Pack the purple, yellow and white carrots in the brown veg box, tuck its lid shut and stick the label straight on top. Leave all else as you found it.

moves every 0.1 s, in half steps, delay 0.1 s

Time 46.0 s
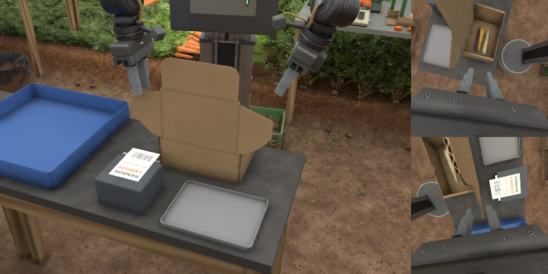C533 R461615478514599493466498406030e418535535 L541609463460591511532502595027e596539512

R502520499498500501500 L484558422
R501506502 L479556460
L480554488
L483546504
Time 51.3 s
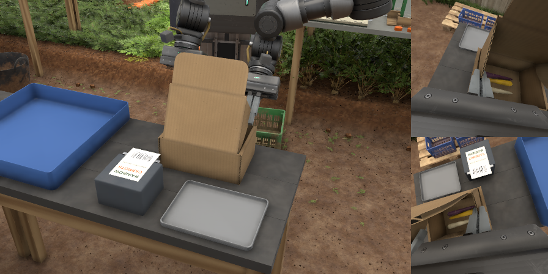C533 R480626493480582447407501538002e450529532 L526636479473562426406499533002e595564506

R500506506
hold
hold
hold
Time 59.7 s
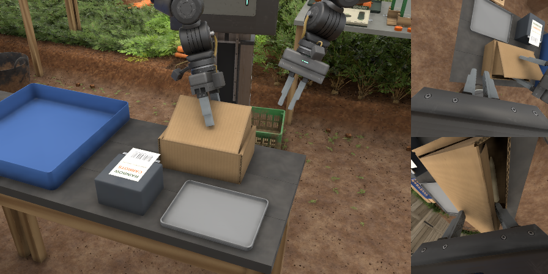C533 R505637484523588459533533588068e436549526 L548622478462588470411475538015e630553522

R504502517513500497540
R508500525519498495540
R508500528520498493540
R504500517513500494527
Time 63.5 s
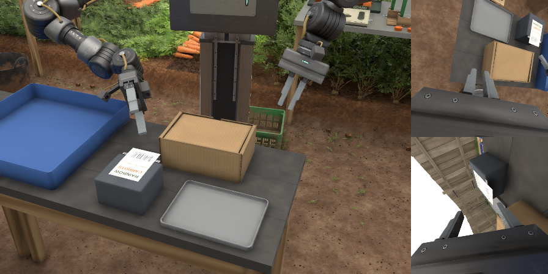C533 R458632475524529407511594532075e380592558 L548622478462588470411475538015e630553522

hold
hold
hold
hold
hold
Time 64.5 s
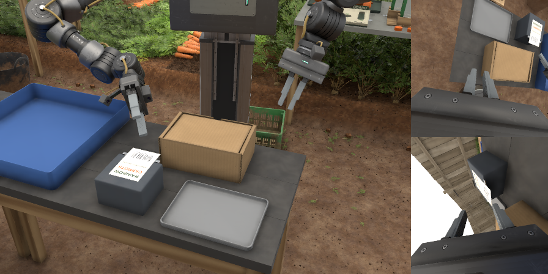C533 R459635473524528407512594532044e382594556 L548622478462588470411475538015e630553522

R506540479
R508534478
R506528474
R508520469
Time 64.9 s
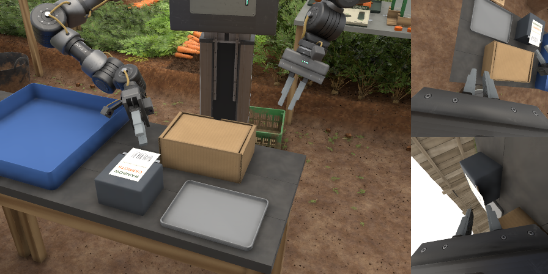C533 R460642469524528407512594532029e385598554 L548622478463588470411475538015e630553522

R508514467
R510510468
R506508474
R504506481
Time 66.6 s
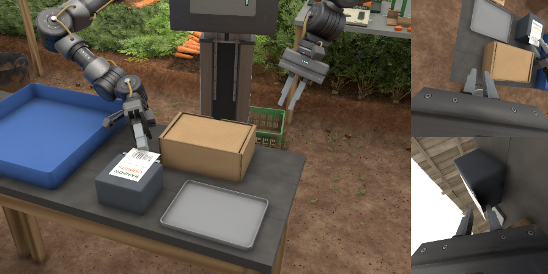C533 R462645461524528407512594532029e390599550 L548622478462588470411475538015e630553522

hold
hold
hold
hold
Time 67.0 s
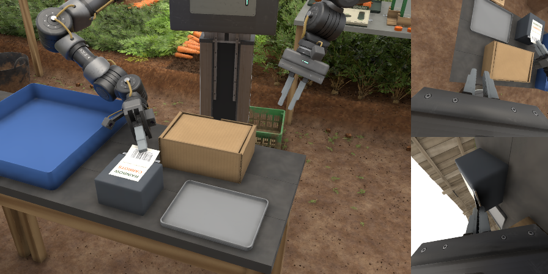C533 R462644461524527407512594531000e390599550 L548622478462588470411475538015e630553522

R503508503
R503500503
R503492503e498482494
R503476503e493474495
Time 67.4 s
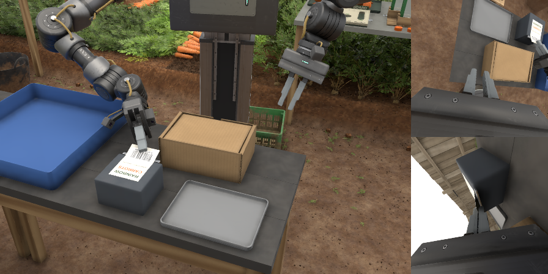C533 R462644461524528407512594531000e389598550 L548622478463588470411475538015e630553522

R501460504
R502448506
R501438504
R502432506
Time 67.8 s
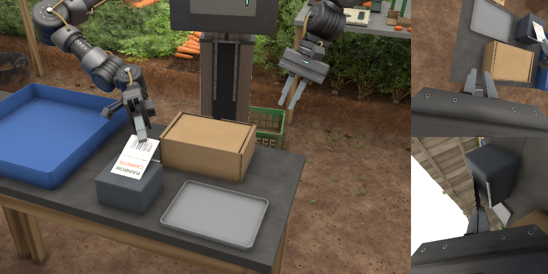C533 R462635462524528407512594532000e387592550 L548622478462588470411475538015e630553522

R502428509e484450500
R503440510
R504454507
R501476504
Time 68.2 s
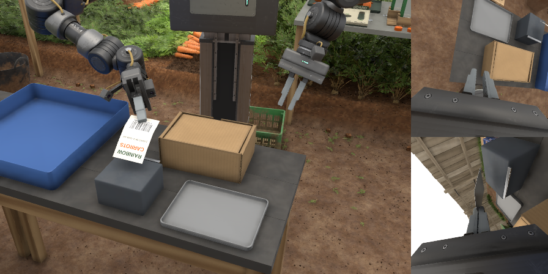C533 R463623463524528407512594532000e384584550 L548622478462588470411475538015e630553522

hold
R500500500
hold
hold
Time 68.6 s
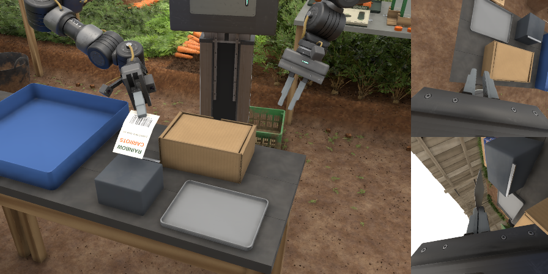C533 R463621463524528407512594532000e384583550 L548622478462588470411475538015e630553522

hold
B499500499
B490500493
B475500483
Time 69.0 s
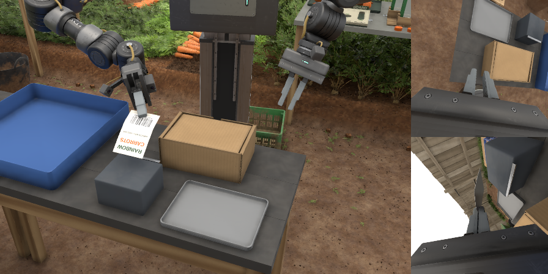C533 R463622464525529407512594532000e385583551 L548622479463588470411475538015e630553523

B460501469
R497490515 L498492513 B454502458
B457503460
B468502469
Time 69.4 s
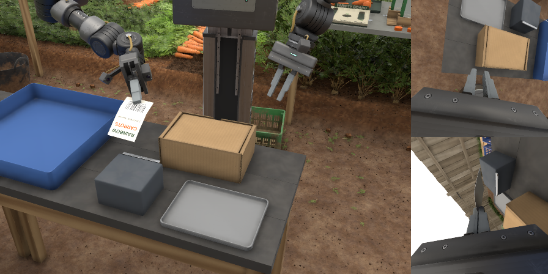C533 R453620488517528406514594530000e382583579 L539621496460587472414475545015e625553532

B485502483
R507508484 L507510486
hold
R500502497
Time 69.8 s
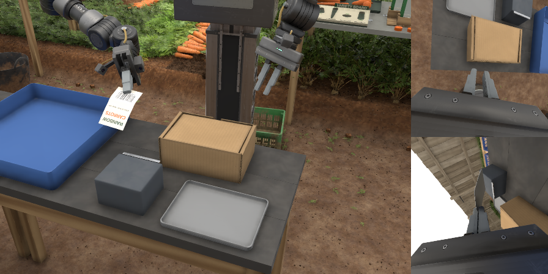C533 R449622492514529405515594531000e381583587 L535623497459588474416475548015e622553532

hold
hold
hold
L500502497
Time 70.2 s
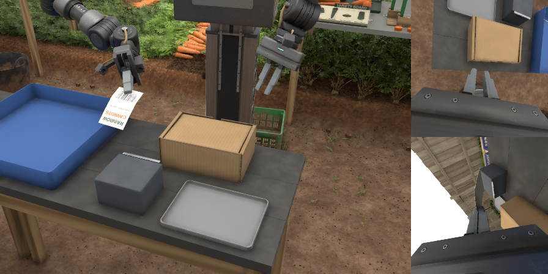C533 R450621492514528405515594530000e381584587 L536622498460588474416475548015e622553532

hold
hold
hold
R527500501500498500500 L487498490503500500540 B500500500
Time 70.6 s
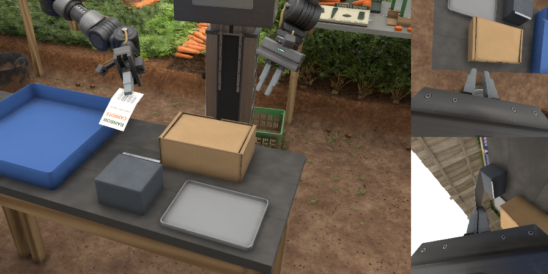C533 R450621492515528405515594530000e381584587 L536622498460588474416475547015e622553532

R560502499500496500500 L472500474506500500540
R601502499500492500500e554510444 L454500458508498501540
R626502498500490500500 L441498448511498501540
R643498499500490500500 L434496443514498501540
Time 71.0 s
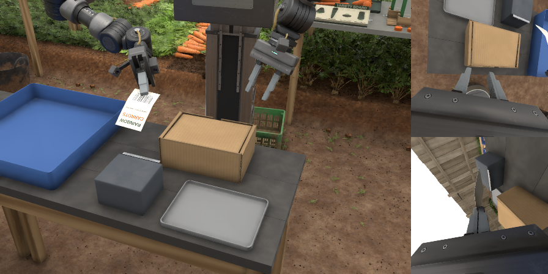C533 R467622492519528406514594531000e390586578 L528622491459589479415472545052e613553528

R645502501500490500500e594520431 L433496442514498501533
R645500501500490500500e599516435 L433496442514498501500
R638502502500490500500e597514444 L433496442511498501500
R609500502500492500500 L434496440511498501500
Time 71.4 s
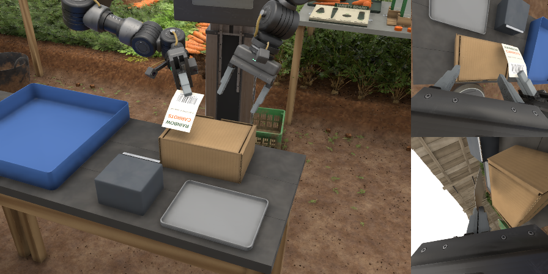C533 R495622492525529407512594532000e409589565 L515621479459590487415467541085e594552523

R572498502499494498500 L437496444511498501500
R533498501 L446496454511498501500
R511500501 L458496465
L478496480503498500500
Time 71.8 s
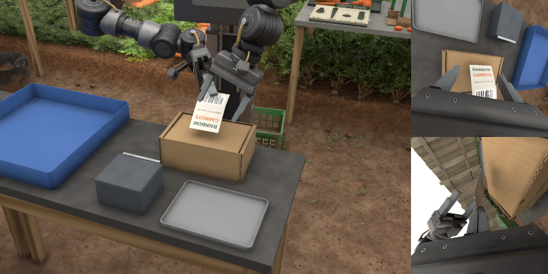C533 R505622492527528408512594532000e416591562 L504621470459591494415464538085e573552522

hold
hold
hold
hold
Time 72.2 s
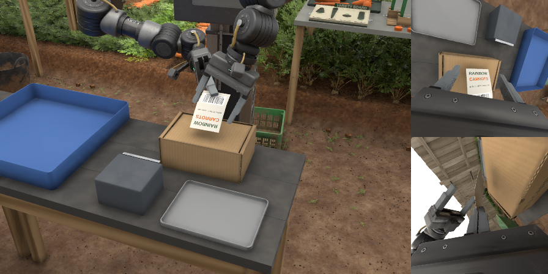C533 R505622492528528408511594532000e416591562 L503620469458591494415463537085e571552523

R498508501 L490506501500500500460
R500518500 L481514503500500500460
R501532502 L471526506500500500460
R500542500 L465532508500500500463
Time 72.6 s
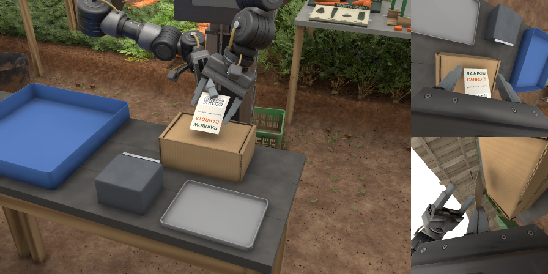C533 R505625492528528408512594532000e417592561 L500623469459591494415464537063e568554523

R500546500e513508497 L459538511
R500546500 L461538509
R500542500 L467540507
R501542502 L475544505
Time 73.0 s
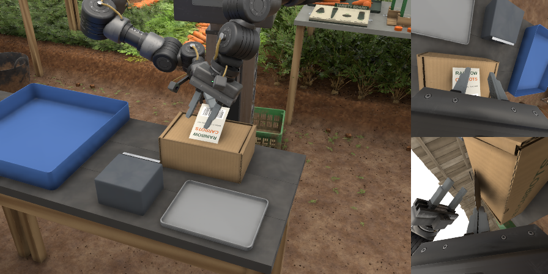C533 R505634492528528408512594532000e420594561 L492631471459591494415463537040e562559523

R500530500 L484546503
R500520500 L494544502
L500530500
L501518502
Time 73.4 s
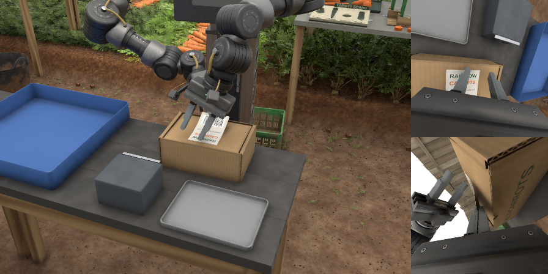C533 R505639492528528408512594532000e421597561 L490639472459591494415463538040e560564523

L500508500
hold
hold
R501500502500500500512
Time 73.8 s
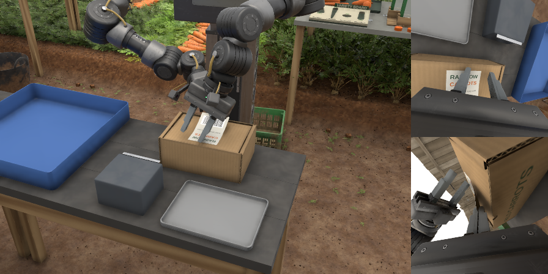C533 R505639492528528408511594532000e421597561 L491639472459591494415464538040e560565523

hold
hold
hold
hold
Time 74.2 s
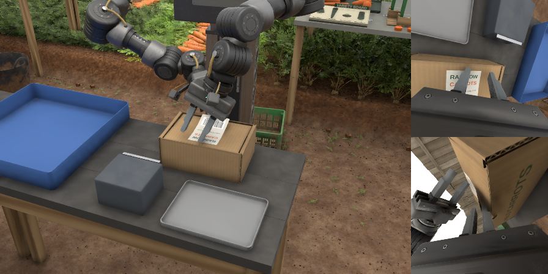C533 R505639492528528408511594532012e421597561 L490639472459591494415464538040e560565523

R501500507
R504500517
R510500531
R515498540e516490491 L500504500
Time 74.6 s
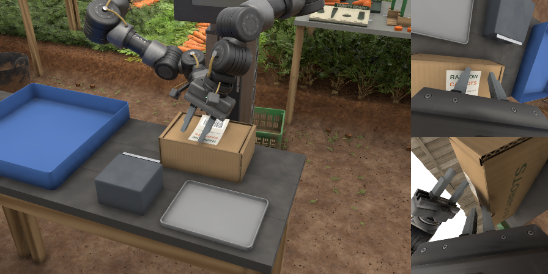C533 R506638495528528408511594532012e422596561 L490639472459591494415464538040e560565523

R516500544e522488489
R516506541502498499500e521490490
R515526530505492496500
R512546514506486492500
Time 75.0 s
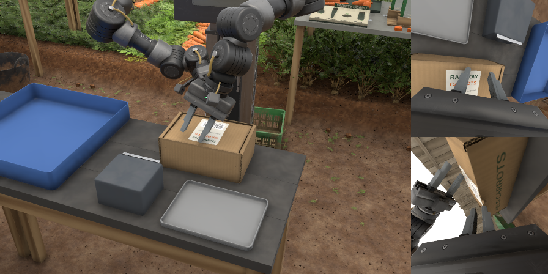C533 R510640503530529409512594533012e425595560 L491639472459591494415464538040e560565523

R506558498507482489500 L502506506
R504552489505484490500 L504506515
R500534487503488495500 L512506529
R501514492 L516508541
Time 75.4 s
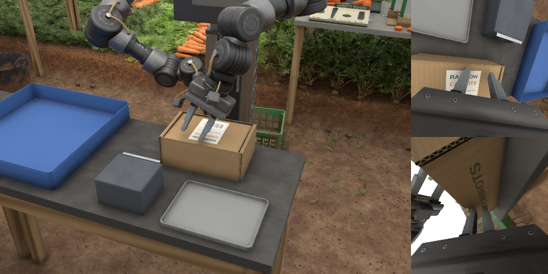C533 R510649503541529414514592537013e421601563 L491639474459591493415464538040e564564522

L518508550
R499502493 L518508553
L517508554
L517508554
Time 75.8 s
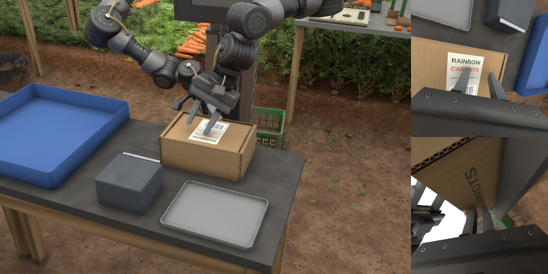C533 R510650502542530414513592538012e421601563 L494639483458591493415464538040e575565521

L517508554
L517508551
L515508542
L511508532
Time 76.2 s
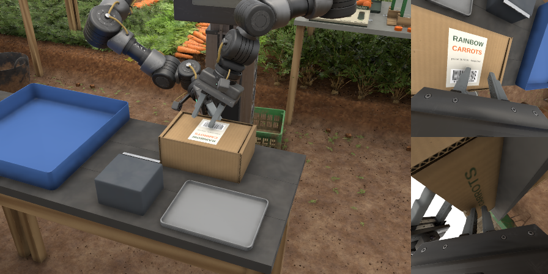C533 R510650502542530414513592538012e421601563 L497640492458591493415464538040e582565521

L507508520
hold
hold
hold
hold
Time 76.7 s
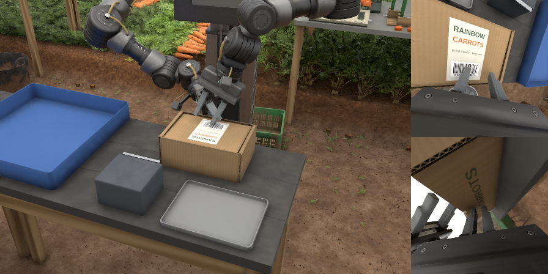C533 R510650502542530414513592538012e421601563 L498640494458591493415464538040e583566521

R498492510500500500540e497490497 L501492504503500500530e501488502
R491482521500500500540 L505476503
R479460534503500500540 L523454493
R465444540507500502540e454450505 L542436485
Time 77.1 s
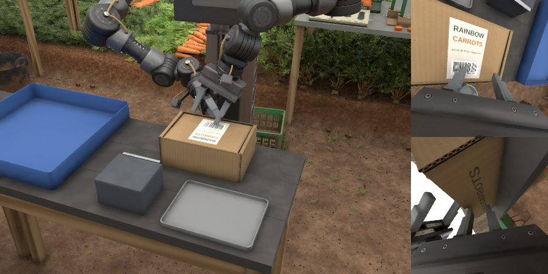C533 R508647505542530414513591539042e418598563 L500636493458591494415463538070e585562521

R457438536514500507528e448410500 L555436482
R456446529519500510500e452386499 L560446481
R456450522523500512500e460380502 L561456480
R453452519529500512500e476370502 L560456478
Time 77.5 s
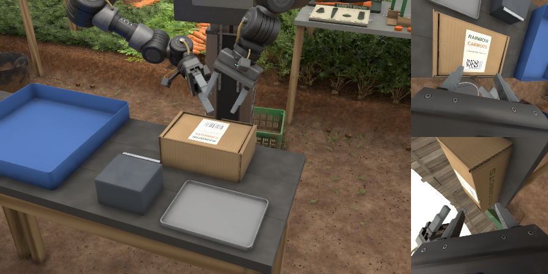C533 R500635511540542418508587548070e409579563 L511625490458591494415463538070e594555523

R450454518531500515500 L555458482
R446458520535502517500 L555460485
R447458521537502519500 L554460483
R450460518535502517500 L547466484
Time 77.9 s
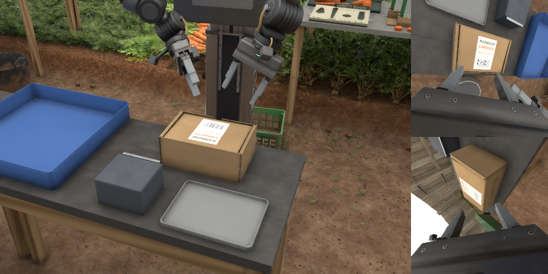C533 R490627515535562430500575566070e408553565 L522616486458591494415463538070e602551525

R457466518530502517500 L534474487
R472480510519502510500 L518486493
R488492505510500505500
hold
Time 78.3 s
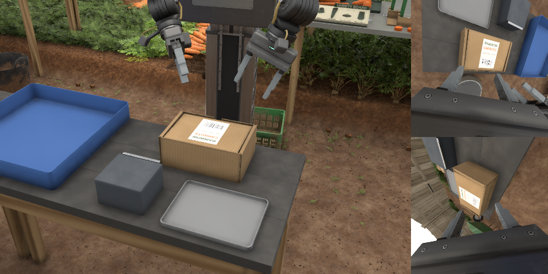C533 R485622518529573439496565576070e409542568 L527613484458591494415463538070e605549526

hold
hold
hold
hold
hold
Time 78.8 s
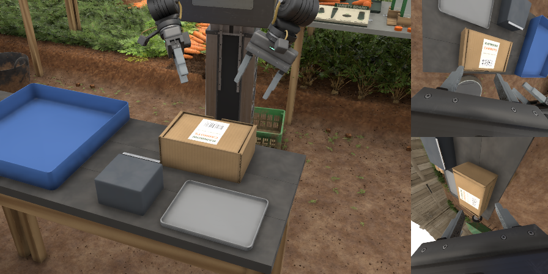C533 R485622518529574439495565576070e409541568 L527613484458591494415463538070e604549526

hold
hold
hold
hold
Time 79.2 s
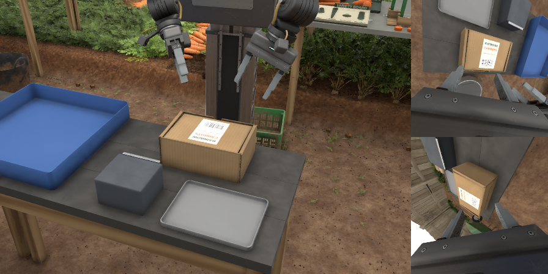C533 R485622518529574439495565576070e409541568 L527613484458591494415463538070e604549526

hold
hold
hold
hold
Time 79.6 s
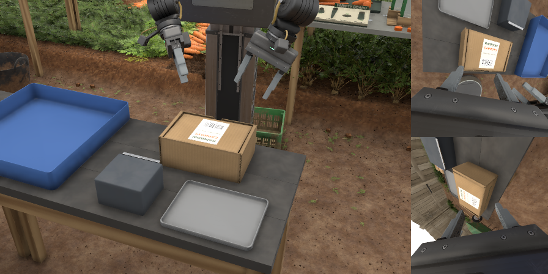C533 R485622518529574439495565576070e409541568 L527613484458591494415463538070e604549526

done
